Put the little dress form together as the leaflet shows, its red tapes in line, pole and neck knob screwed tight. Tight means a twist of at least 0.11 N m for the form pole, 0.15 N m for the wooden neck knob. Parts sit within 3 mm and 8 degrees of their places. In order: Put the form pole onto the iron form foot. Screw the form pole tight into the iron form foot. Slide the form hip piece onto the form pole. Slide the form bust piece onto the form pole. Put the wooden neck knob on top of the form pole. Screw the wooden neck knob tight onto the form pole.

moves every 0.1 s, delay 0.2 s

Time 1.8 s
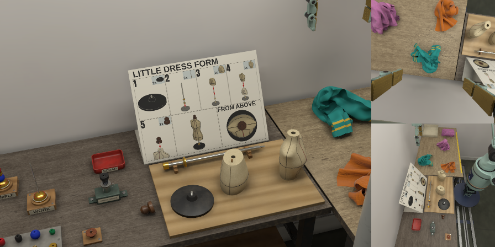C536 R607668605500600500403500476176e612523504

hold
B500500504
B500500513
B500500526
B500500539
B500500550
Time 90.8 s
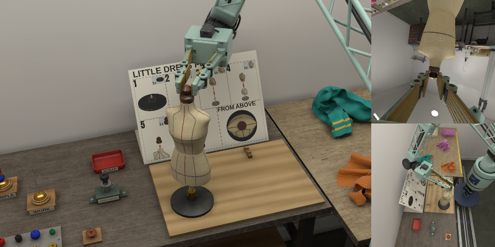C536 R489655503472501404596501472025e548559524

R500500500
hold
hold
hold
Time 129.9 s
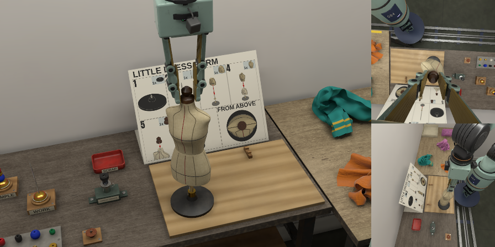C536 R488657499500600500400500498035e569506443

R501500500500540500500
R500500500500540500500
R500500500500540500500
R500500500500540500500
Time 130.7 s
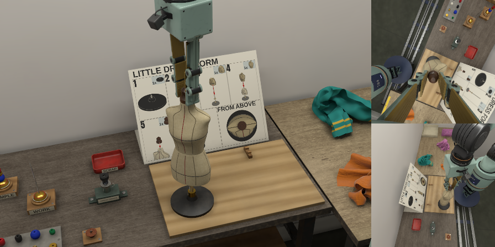C536 R488657499500600500470500595035e569506443

R500500500500540500500
R500500500500540500500
R500500500500530500500
R500500500500514500500
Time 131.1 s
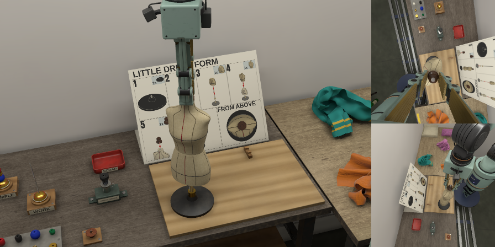C536 R488657499500600500523500597035e569506443

hold
hold
R500500500500500500519
hold
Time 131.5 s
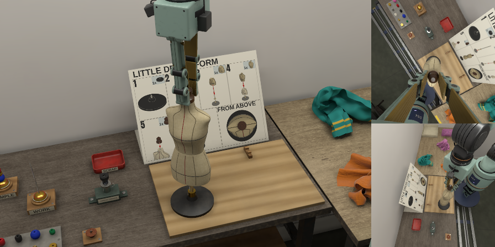C536 R488657499500600500541500591035e569506443

hold
hold
hold
hold
R500498500
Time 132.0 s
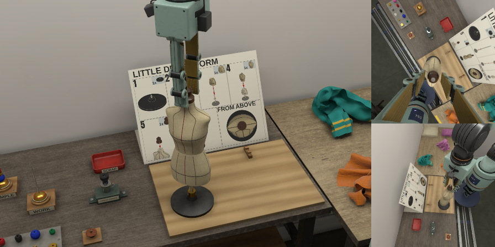C536 R488657499500600500541500591054e569506443

R500492500
R501482500
R502469499
R505459497
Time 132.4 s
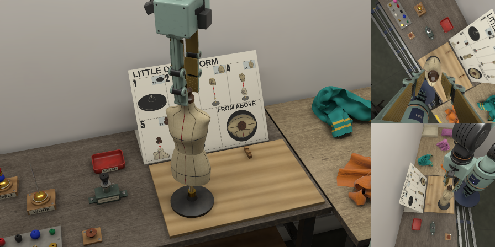C536 R488653499500600500541500591054e571505442

R510457492
R514461490
R512472491
R508483494
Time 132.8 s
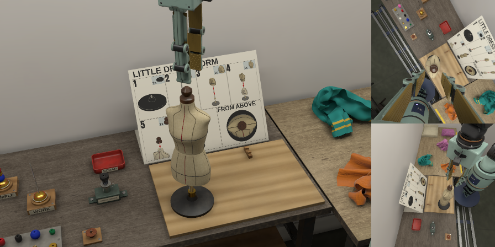C536 R492635496499600500541500591054e581502435

R503493497
hold
hold
hold
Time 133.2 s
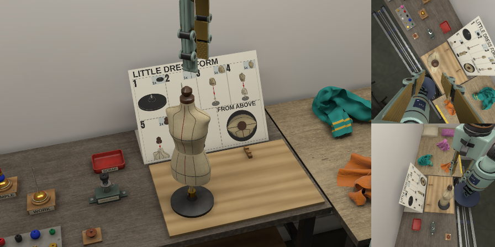C536 R494630494500600500541500591054e585501432

hold
hold
hold
hold
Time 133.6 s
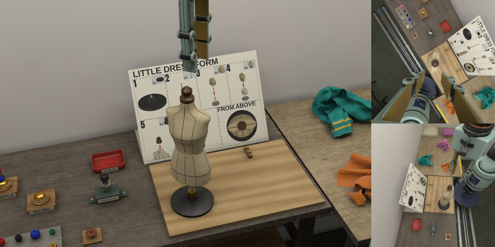C536 R494631494500600500541500591054e584501432

hold
hold
hold
hold
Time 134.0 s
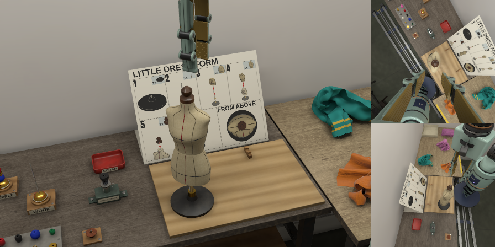C536 R494631494500600500541500591054e584501432

done
